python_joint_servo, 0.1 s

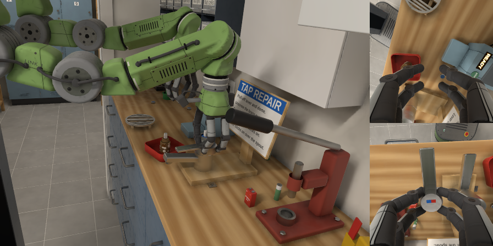R joints 0 6 57 50 121 146 21, 564 -201 150, 0 0 -100, -17 98 -1, 19, tips 20 -17 146, 18 18 146, -18 17 146, -18 -17 145. L joints -10 -3 81 30 128 137 -10, 541 122 171, 0 0 -100, 84 54 0, 27, tips 18 21 147, 18 -21 147, -18 -22 147, -18 22 147. Torso joints 848. Base. Camera 379 -820 477, 17 90 -39, 98 -16 6
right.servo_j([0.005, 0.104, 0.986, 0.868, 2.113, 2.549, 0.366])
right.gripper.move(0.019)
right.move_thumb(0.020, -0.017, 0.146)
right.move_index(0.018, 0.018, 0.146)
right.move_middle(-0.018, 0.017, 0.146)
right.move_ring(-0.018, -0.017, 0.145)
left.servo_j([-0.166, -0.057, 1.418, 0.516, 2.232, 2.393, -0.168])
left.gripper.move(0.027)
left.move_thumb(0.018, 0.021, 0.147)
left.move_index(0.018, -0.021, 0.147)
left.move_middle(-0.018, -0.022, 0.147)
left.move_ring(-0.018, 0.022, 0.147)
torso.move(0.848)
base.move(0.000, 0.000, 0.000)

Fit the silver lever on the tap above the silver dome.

right.servo_j([-0.084, 0.161, 1.035, 0.799, 2.038, 2.641, 0.387])
right.gripper.move(0.005)
right.move_thumb(0.018, 0.009, 0.133)
right.move_index(0.018, -0.020, 0.125)
right.move_middle(-0.018, -0.018, 0.126)
right.move_ring(-0.018, 0.016, 0.127)
left.servo_j([-0.166, -0.059, 1.418, 0.518, 2.232, 2.393, -0.168])
left.move_thumb(0.018, 0.022, 0.146)
left.move_middle(-0.018, -0.021, 0.146)
left.move_ring(-0.018, 0.021, 0.146)
